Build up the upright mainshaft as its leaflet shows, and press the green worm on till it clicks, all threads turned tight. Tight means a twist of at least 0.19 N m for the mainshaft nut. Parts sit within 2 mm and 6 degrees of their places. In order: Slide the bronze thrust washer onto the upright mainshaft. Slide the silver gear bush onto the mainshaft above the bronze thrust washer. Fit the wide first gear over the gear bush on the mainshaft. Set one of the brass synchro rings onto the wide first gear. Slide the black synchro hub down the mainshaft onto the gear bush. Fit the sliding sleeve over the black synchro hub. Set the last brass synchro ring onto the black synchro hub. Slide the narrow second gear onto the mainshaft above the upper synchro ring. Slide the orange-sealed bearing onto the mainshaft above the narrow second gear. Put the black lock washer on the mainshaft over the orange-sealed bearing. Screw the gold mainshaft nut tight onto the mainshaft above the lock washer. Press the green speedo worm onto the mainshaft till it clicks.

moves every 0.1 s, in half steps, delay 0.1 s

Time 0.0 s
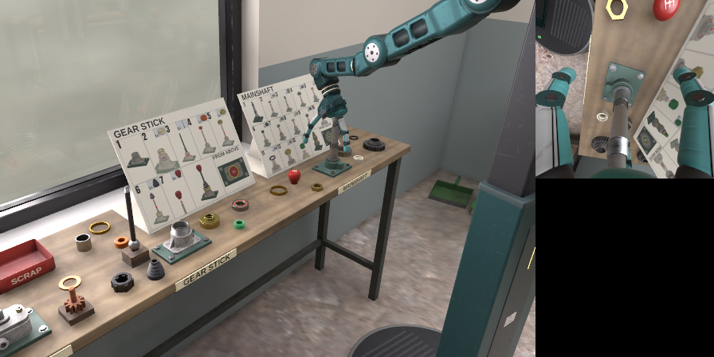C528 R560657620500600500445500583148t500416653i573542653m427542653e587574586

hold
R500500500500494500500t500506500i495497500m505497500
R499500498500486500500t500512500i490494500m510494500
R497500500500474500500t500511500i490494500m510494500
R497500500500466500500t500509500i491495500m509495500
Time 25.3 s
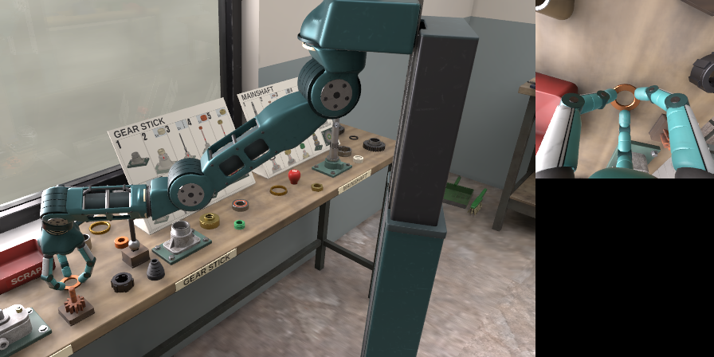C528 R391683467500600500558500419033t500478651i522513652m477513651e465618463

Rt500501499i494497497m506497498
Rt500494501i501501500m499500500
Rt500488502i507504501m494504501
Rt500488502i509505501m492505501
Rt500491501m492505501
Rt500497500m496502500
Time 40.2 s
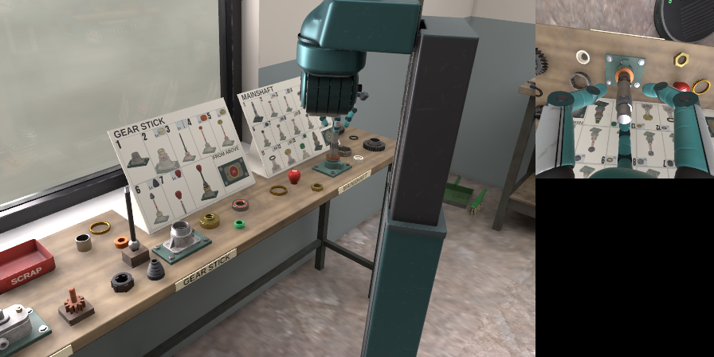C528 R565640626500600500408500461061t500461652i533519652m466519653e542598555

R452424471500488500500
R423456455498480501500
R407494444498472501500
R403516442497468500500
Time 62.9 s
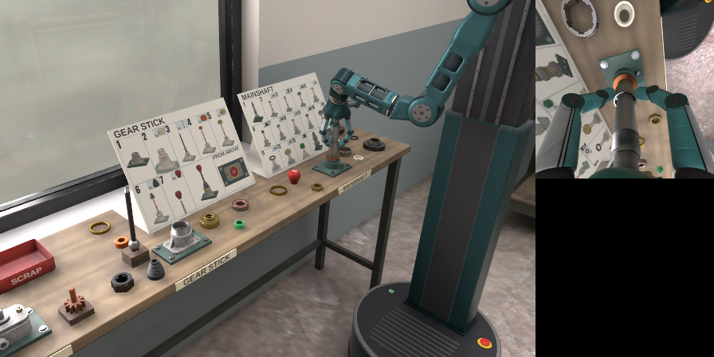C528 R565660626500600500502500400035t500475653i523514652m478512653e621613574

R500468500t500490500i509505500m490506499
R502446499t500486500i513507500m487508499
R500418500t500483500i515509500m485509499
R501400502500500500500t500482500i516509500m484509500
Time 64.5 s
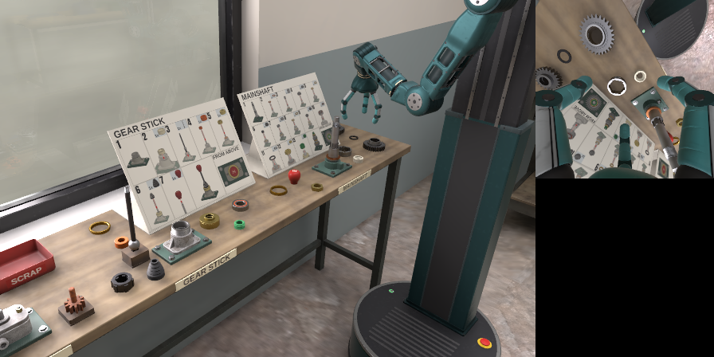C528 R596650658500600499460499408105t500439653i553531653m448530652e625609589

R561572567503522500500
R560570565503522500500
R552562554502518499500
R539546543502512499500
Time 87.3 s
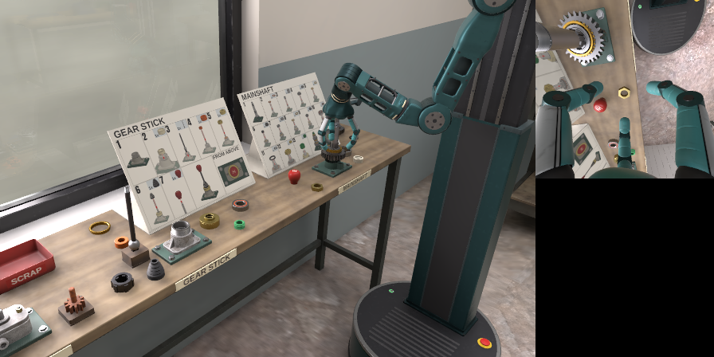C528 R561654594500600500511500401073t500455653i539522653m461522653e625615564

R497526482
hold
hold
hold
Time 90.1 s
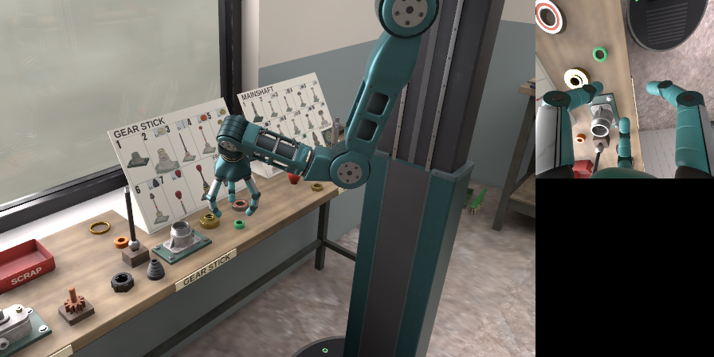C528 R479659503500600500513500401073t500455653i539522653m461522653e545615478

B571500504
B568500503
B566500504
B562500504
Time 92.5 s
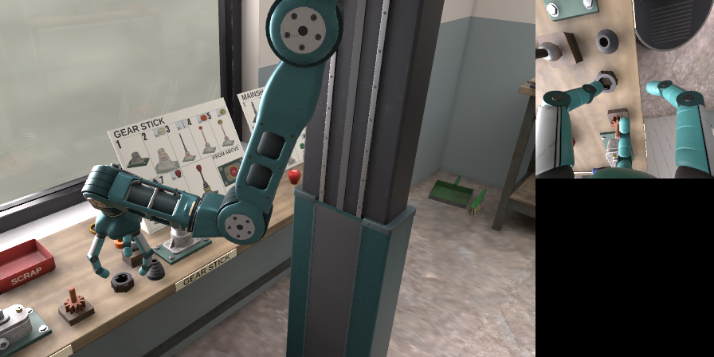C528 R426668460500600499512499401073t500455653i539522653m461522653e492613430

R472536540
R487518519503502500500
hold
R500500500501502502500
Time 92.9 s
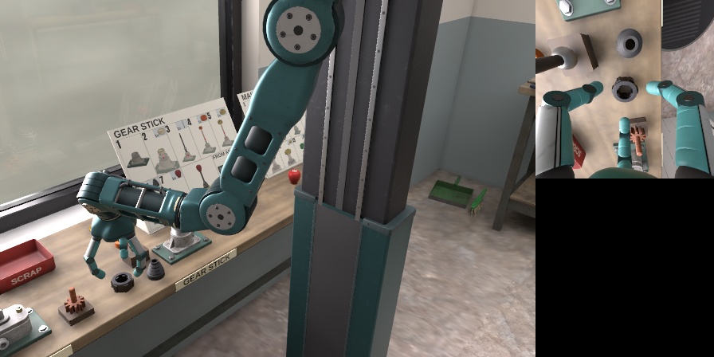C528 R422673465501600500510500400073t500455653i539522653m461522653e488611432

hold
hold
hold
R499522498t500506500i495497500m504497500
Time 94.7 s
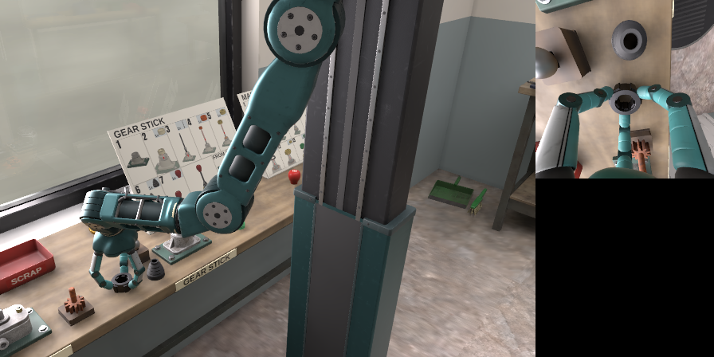C528 R422682465500600500508500400040t500473652i525515652m476514652e486611432

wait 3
R500498500
hold
hold
R506474495
R515450497500502500500
R530430503500510500500
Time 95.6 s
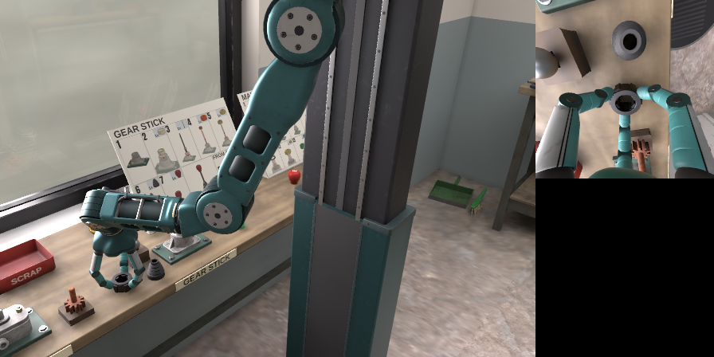C528 R423679464500600500508500400040t500473652i525515652m476514652e488611432

R545418514500518500500
R548414529500526500500
R547418545500528500500
R546422556499524498500
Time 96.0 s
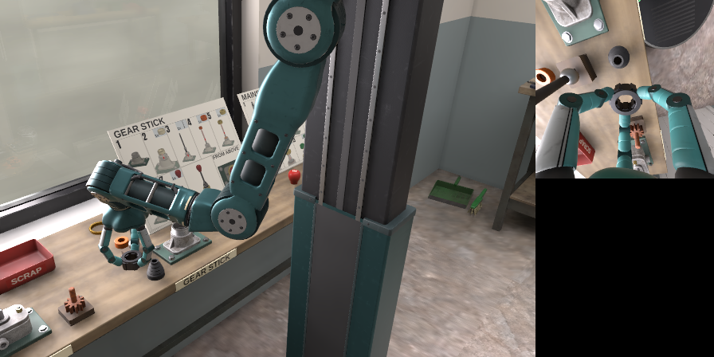C528 R431662468499600500494500400040t500473652i525515652m476514652e493613432

R545424561499516498500
R541426567500504497500
R536430570502494499500
R530432575
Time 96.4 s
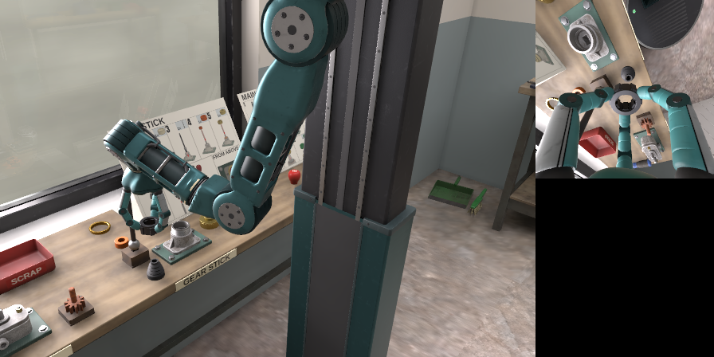C528 R440647481500600500486500401040t500473652i525515652m476514652e493612437

R523432580500500500500
R516432580500508500500
R514436577502514499500
R510448562502512499500
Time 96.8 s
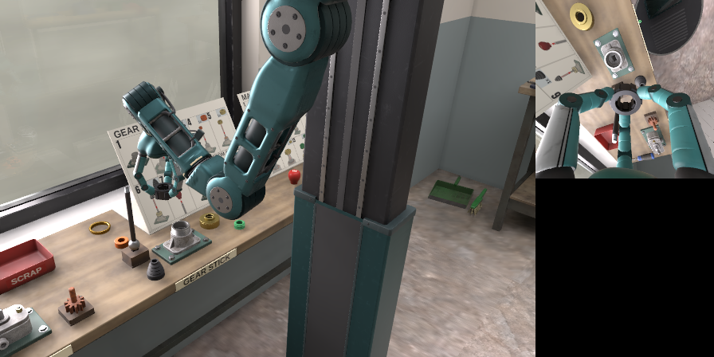C528 R445633497499600500484500401040t500473652i525515652m476514652e487608448

R509462543500510500500
R505478521500506500500
R502490506
hold
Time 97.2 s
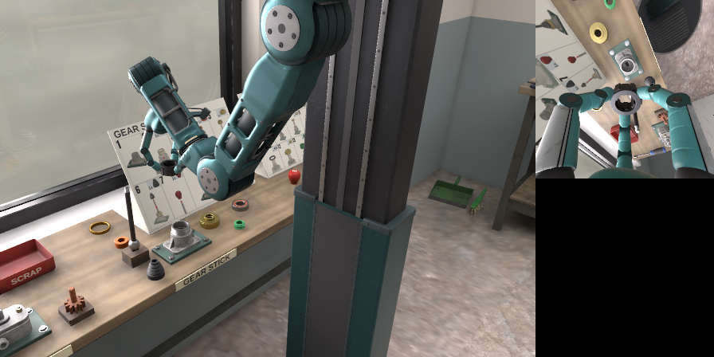C528 R447626505500600500478500402040t500473652i525515652m476514652e485605453

hold
hold
hold
hold
R500500500
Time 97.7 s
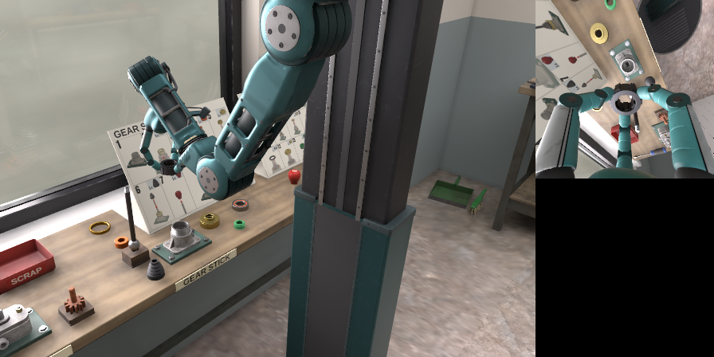C528 R447626505500600500478500402040t500473652i525515652m476514652e485605452

hold
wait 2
B499500500
B494500500
B486500500
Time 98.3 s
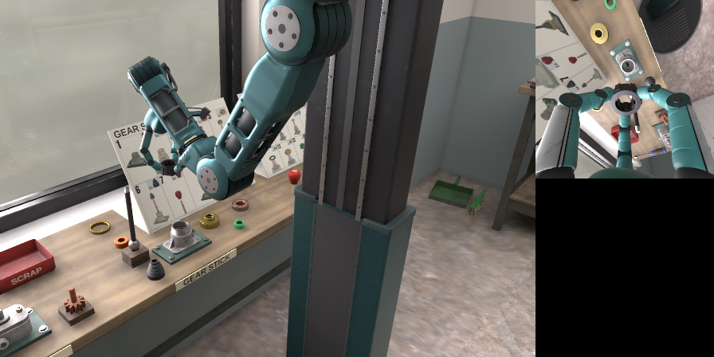C528 R447626506500600500478500402040t500473652i525515652m476514652e485605453

B479500500
B472500499
B465500499
B458500498
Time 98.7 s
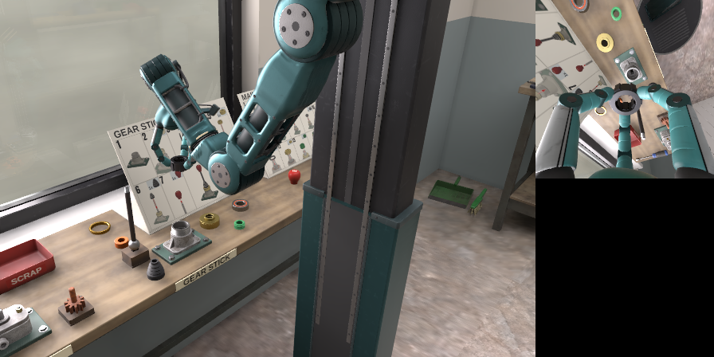C528 R454626514500600500478500402040t500473652i525515652m476514652e493605461

B453500498
B447500498
B442500498
Ri479487490m521489490 B437500498
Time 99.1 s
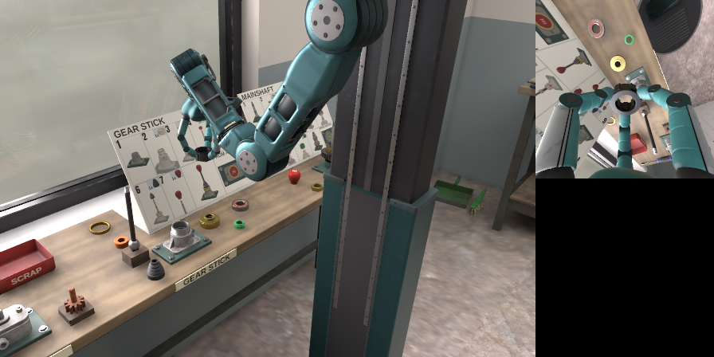C528 R469626530500600500478500403040t500473652i525515652m476514652e507605478

B434500498
B430500498
B428500498
Rm521489490 B426500498
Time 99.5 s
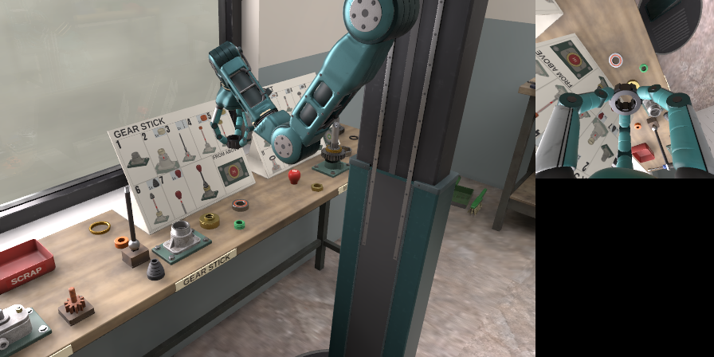C528 R489626553500600500477500403040t500473652i525515652m476514652e526605499

Rm521489490 B425500498
Rm521489490 B424500497
Rm521489490 B425500497
Rm521490490 B426500497
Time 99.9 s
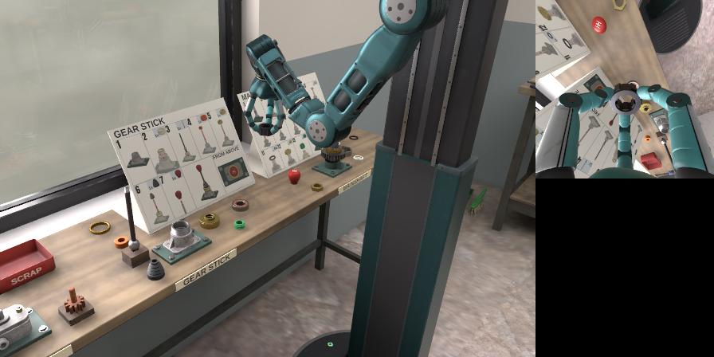C528 R511626576500600500477500403040t500473652i525515652m476514652e548605523

Rm521490490 B427500498
Rm521490490 B430500498
Rm521490490 B434500498
Rm521490490 B438500498
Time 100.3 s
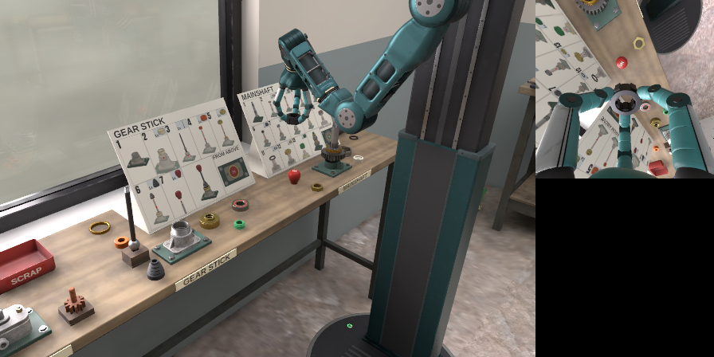C528 R531626599500600500476500403040t500473652i525515652m476514652e568605545

Rm521490490 B442500498
Rm521490490 B447500498
Ri479487490m521490490 B453500499
Ri479487490m521490490 B459500499
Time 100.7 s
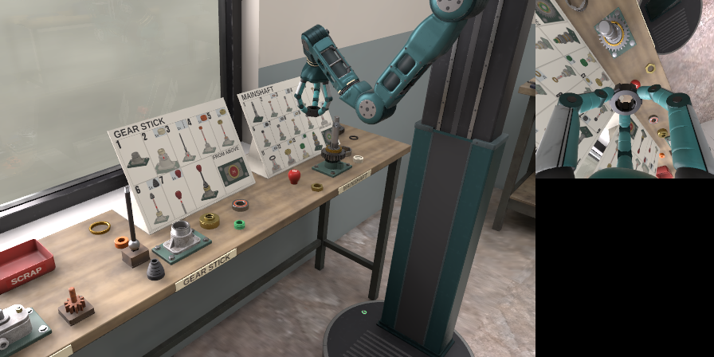C528 R547626616500600500476500403040t500473652i525515652m476514652e583605561

Ri479487490m521490490 B465500499
Ri479487490m521490490 B472500499
Ri479487490m521490490 B479500499
Ri479487490m521490490 B486500500
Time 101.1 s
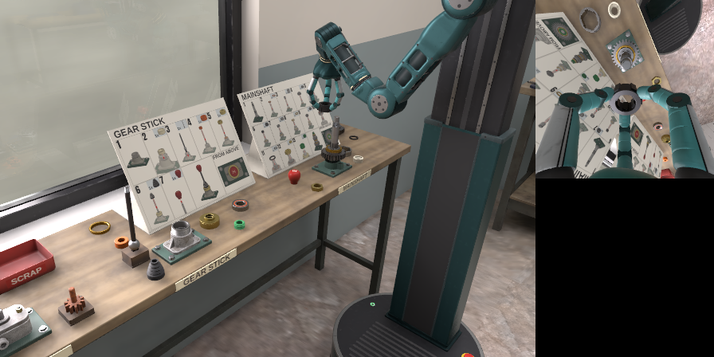C528 R556626625500600500475500403040t500473652i525515652m476514652e592605571

Ri479487490m521490490
Ri479487490m521490490
Ri479487490m521490490
Ri479487490m521490490
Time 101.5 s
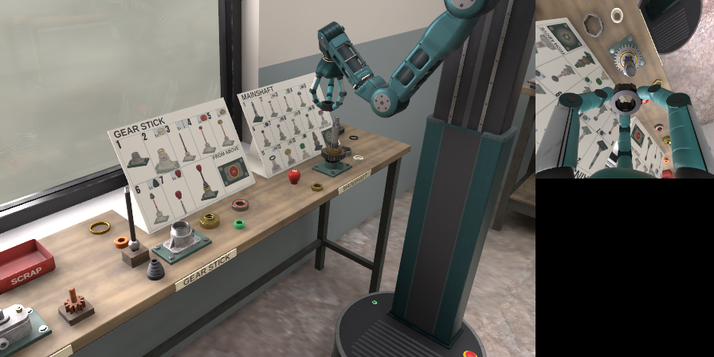C528 R556626626500600500475500403040t500473652i525515652m476514652e593605572

Ri479487490m521490490
Ri479487490m521490490
Ri479487490m521490490
Ri479487490m521490490
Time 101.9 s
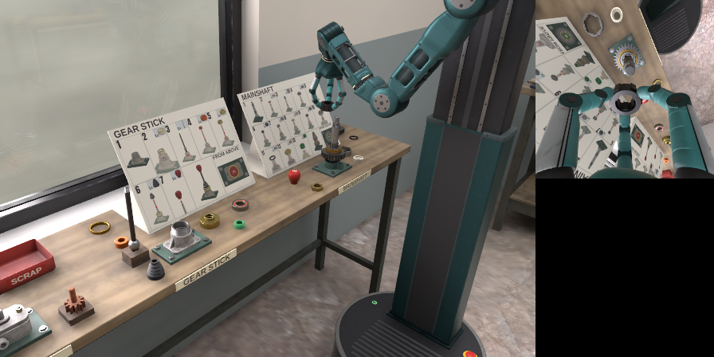C528 R556626626500600500475500403040t500473652i525515652m476514652e593605572

Ri479487490m521490490
Ri479487490m521490490
Ri479487490m521490490
R498500497i479487490m521490490
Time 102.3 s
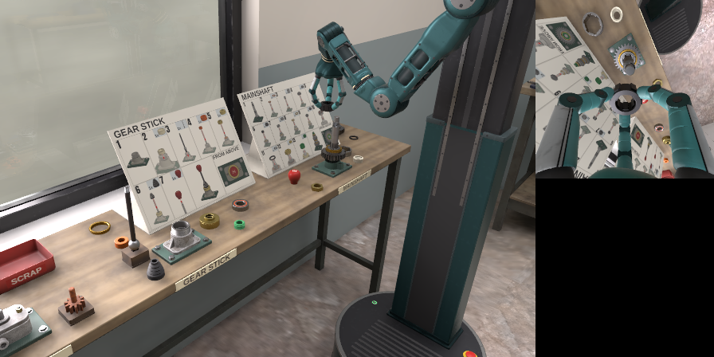C528 R556626626500600500475500403040t500473652i525515652m476514652e593605572

R492504486500498500500i479487490m521490490
R488508479500496500500i479487490m521490490
R486512478500496500500i479487490m521490490
R491514484i479487490m521490490
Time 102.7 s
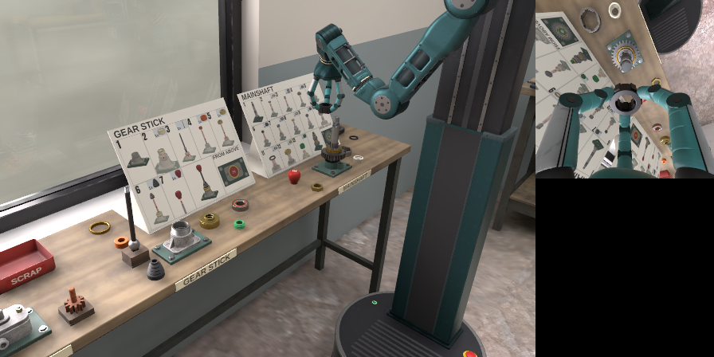C528 R554628622500600500477500403040t500473652i525515652m476514652e593606569

R497508492i479487490m521490490
Ri479487490m522490490
R500498500i479487490m522490490
Ri479487490m522490490
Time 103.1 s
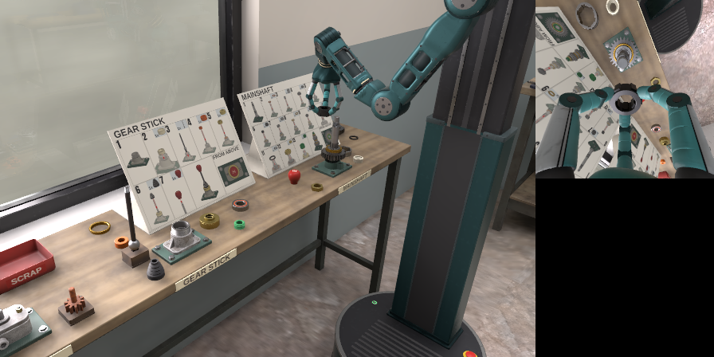C528 R553629621500600500478500403040t500473652i525515652m476514652e593607569

Ri479487490m522490490
Ri479487490m522490490
Ri479487490m522490490
Ri479487490m522491490
Ri479487490m522491490
Ri479487490m522491490
R510500503i479487490m522491490
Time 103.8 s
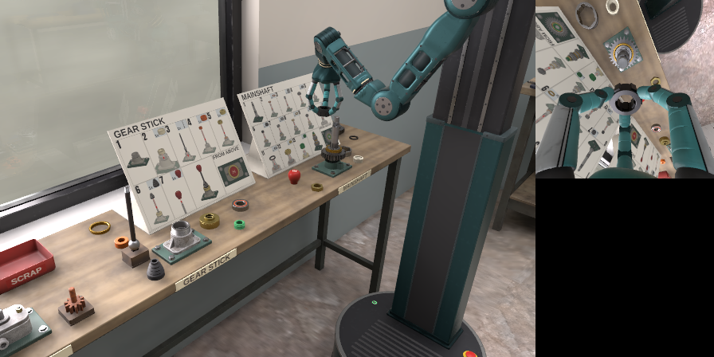C528 R553629621500600500478500403040t500473652i525515652m476514652e593607569

R531504512i479487490m522491490
R550508521i479487490m522491490
R556516523i479487490m522491490
R549528519i479487490m522491490
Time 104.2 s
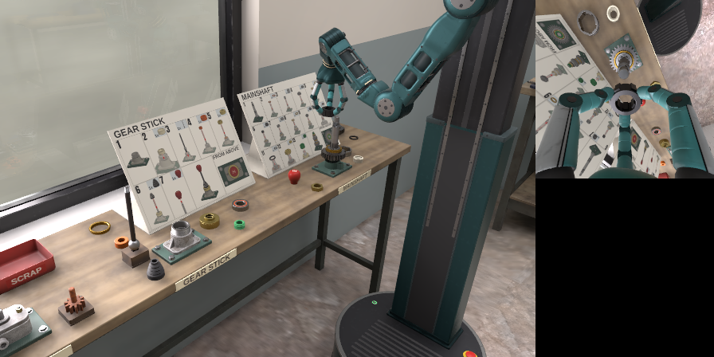C528 R560631624500600500478500403040t500473652i525515652m476514652e598609569

R527546510i479487490m522491490
R507560503i479487490m522491490
R499568498i479487490m522491490
R499572498m522491490
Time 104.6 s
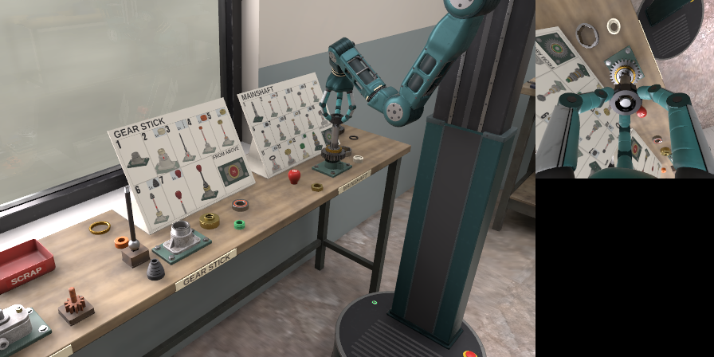C528 R565641626500600500477500403040t500473652i525515652m476514652e603611565

R500572500m522491490
R502564499i479487490m522491490
R500548500i479487491m522491490
R499530498i479487491m522491490
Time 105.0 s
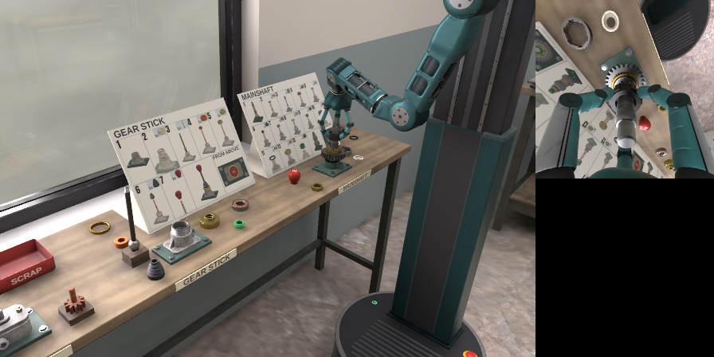C528 R565656626500600500478500403040t500473652i525515652m476514652e606613562

R499514498i479487490m522491489
Ri479487490m522491490
Ri479487490m522491490
R500498500i479487490m522491490
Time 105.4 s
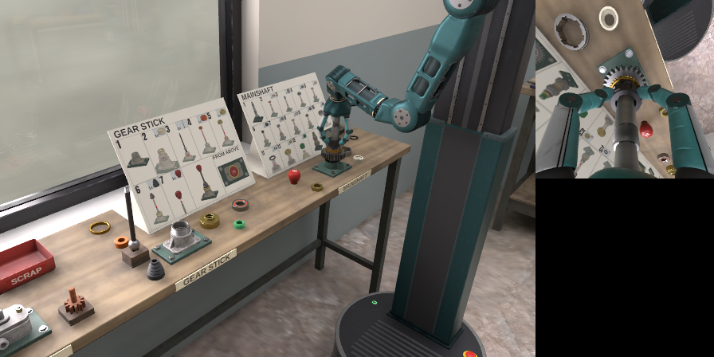C528 R565659626500600500477500403040t500473652i526515652m476514652e606613562

R500502500i479486490m522491490
R500510500i479486490m522491490
R500514500t501517493i479486490m522491490
Rt501517493i479486489m522491490
Rt501517493i479486489m522491490
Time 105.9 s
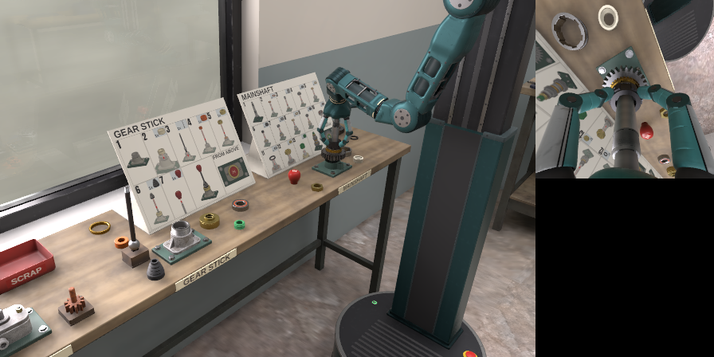C528 R565661626500600500477500403039t500473652i525515653m476514652e607613562

Rt501517493i479486489m522491490
Rt501517493i479486490m522491490
Rt500510497i487492495m513495495
Rt500502499i498498499m502499499
Rt500499500i501500500m499500500
R500496500t500499500i501501500m499501500
R500494500t500498500i501501500m499501500
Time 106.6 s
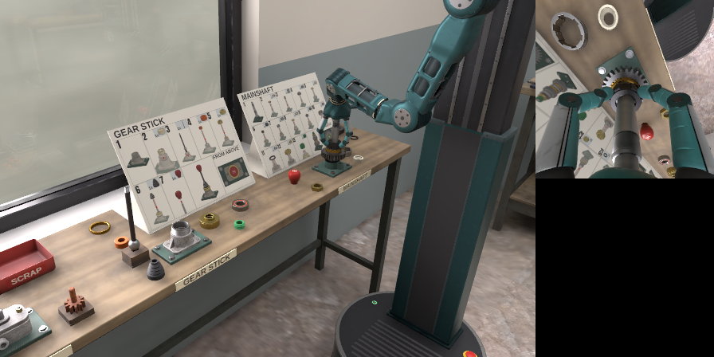C528 R565661626500600500477500403043t500471653i527516653m474515652e607613562

R500492500t500498500i502501500m498501500
R502480499t500492500i506503500m494503500
R502458499t500487499i510506499m489506500
R500432500t500484499i513508499m486508500
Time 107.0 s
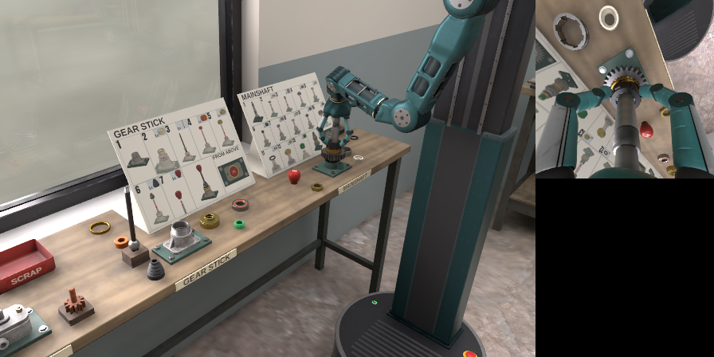C528 R565657626500600500477500403053t500466653i531518653m471517652e606613562

R500408500t500488500i510506500m489507500
R502398506t500493500
R510404520499502498500
R518434539
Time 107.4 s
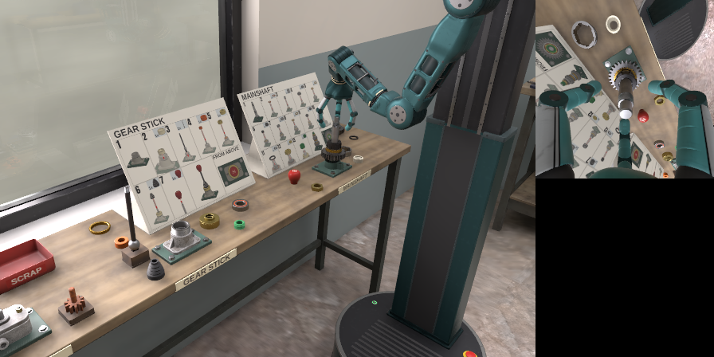C528 R566639627499600501477500403080t500452652i542524653m458524652e602610568

R529486563499502498500
R534538574499504498500
R533576570
R528594559
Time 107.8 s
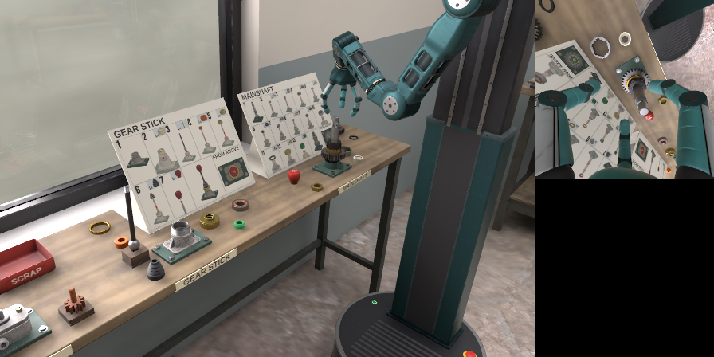C528 R572638640500600499475500403081t500451652i542524653m458524652e603608574

R524600554
R523602552
R523602552
R522594548
